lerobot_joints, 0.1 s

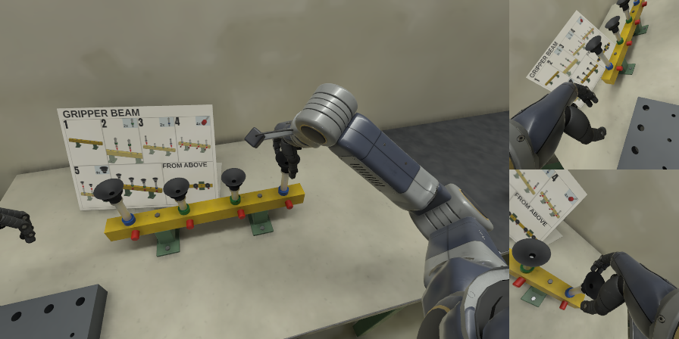R joints 42 68 -60 111 41 -102 42, 508 -186 224, 6 -9 -99, 100 1 6, 65, tips 15 5 124, 24 85 125, 6 86 125, -10 42 59, -22 40 54. L joints 87 70 -65 97 94 -86 -34, 422 381 192, 0 0 -100, -77 64 0, 52, tips 15 -13 124, 24 -81 125, 6 -80 125, -10 -40 66, -21 -39 60. Torso joints 573. Base. Head -13 45. Camera 112 -17 616, 69 -16 -71, -23 -97 0
{"right_j1.pos": 42.0, "right_j2.pos": 68.3, "right_j3.pos": -60.3, "right_j4.pos": 111.3, "right_j5.pos": 40.6, "right_j6.pos": -101.6, "right_j7.pos": 42.3, "right_grip.pos": 68, "right_thumb_x.pos": 14.6, "right_thumb_y.pos": 5.1, "right_thumb_z.pos": 124.3, "right_index_x.pos": 24.1, "right_index_y.pos": 84.9, "right_index_z.pos": 125.4, "right_middle_x.pos": 6.1, "right_middle_y.pos": 86.2, "right_middle_z.pos": 125.1, "right_ring_x.pos": -9.9, "right_ring_y.pos": 42.0, "right_ring_z.pos": 58.9, "right_little_x.pos": -21.9, "right_little_y.pos": 40.3, "right_little_z.pos": 54.0, "left_j1.pos": 87.0, "left_j2.pos": 70.2, "left_j3.pos": -64.9, "left_j4.pos": 97.0, "left_j5.pos": 93.7, "left_j6.pos": -85.9, "left_j7.pos": -34.4, "left_grip.pos": 54, "left_thumb_x.pos": 15.0, "left_thumb_y.pos": -13.2, "left_thumb_z.pos": 124.2, "left_index_x.pos": 24.2, "left_index_y.pos": -80.6, "left_index_z.pos": 125.3, "left_middle_x.pos": 5.9, "left_middle_y.pos": -80.3, "left_middle_z.pos": 125.3, "left_ring_x.pos": -9.5, "left_ring_y.pos": -40.3, "left_ring_z.pos": 66.3, "left_little_x.pos": -21.5, "left_little_y.pos": -38.9, "left_little_z.pos": 59.7, "t1.pos": 572.6, "forward.pos": 0.0, "left.pos": 0.0, "turn_left.pos": 0.0, "pan.pos": -13.0, "tilt.pos": 44.9}

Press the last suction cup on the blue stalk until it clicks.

{"right_j1.pos": 41.9, "right_j2.pos": 68.4, "right_j3.pos": -60.1, "right_j4.pos": 111.3, "right_j5.pos": 40.7, "right_j6.pos": -101.7, "right_j7.pos": 42.3, "right_grip.pos": 70, "right_thumb_x.pos": 14.6, "right_thumb_y.pos": 5.2, "right_thumb_z.pos": 124.3, "right_index_x.pos": 23.7, "right_index_y.pos": 88.0, "right_index_z.pos": 125.2, "right_middle_x.pos": 6.1, "right_middle_y.pos": 87.8, "right_middle_z.pos": 124.8, "right_ring_x.pos": -9.9, "right_ring_y.pos": 40.8, "right_ring_z.pos": 62.7, "right_little_x.pos": -20.8, "right_little_y.pos": 39.1, "right_little_z.pos": 57.9, "left_j1.pos": 87.0, "left_j2.pos": 70.2, "left_j3.pos": -64.9, "left_j4.pos": 97.0, "left_j5.pos": 93.7, "left_j6.pos": -85.9, "left_j7.pos": -34.4, "left_grip.pos": 54, "left_thumb_x.pos": 15.0, "left_thumb_y.pos": -13.6, "left_thumb_z.pos": 124.2, "left_index_x.pos": 24.1, "left_index_y.pos": -81.3, "left_index_z.pos": 125.2, "left_middle_x.pos": 5.8, "left_middle_y.pos": -80.4, "left_middle_z.pos": 125.3, "left_ring_x.pos": -9.5, "left_ring_y.pos": -40.3, "left_ring_z.pos": 66.4, "left_little_x.pos": -21.3, "left_little_y.pos": -39.0, "left_little_z.pos": 59.8, "t1.pos": 572.6, "forward.pos": 0.0, "left.pos": 0.2, "turn_left.pos": 0.0, "pan.pos": -12.9, "tilt.pos": 44.9}
